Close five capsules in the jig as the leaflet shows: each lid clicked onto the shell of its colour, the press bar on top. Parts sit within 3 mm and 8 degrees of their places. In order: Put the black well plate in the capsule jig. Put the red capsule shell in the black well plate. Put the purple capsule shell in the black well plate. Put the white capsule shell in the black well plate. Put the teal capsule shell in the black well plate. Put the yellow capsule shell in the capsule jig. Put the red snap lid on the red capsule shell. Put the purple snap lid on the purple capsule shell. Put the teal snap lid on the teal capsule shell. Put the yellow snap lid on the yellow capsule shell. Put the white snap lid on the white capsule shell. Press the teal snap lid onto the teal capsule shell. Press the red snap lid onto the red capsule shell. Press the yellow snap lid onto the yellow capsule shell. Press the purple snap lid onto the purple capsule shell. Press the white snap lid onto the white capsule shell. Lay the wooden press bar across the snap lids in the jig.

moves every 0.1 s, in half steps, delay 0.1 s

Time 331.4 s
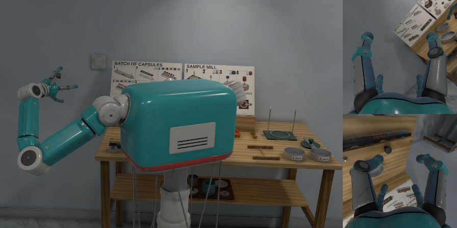C519 R475662714446577535452438562090t500448623i552500623m500552623r448500623e563635734 L384617675534508594594497466126t500573623i573500623m500427623r427500623e383661574

hold
hold
hold
hold
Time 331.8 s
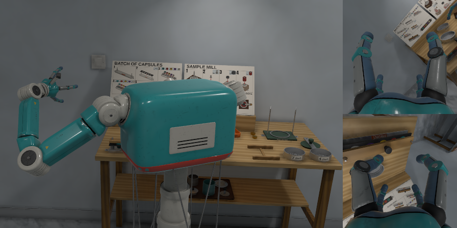C519 R475662714446577535452438562090t500448623i552500623m500552623r448500623e563635734 L384617675534508594594497466126t500573623i573500623m500427623r427500623e383661574

done
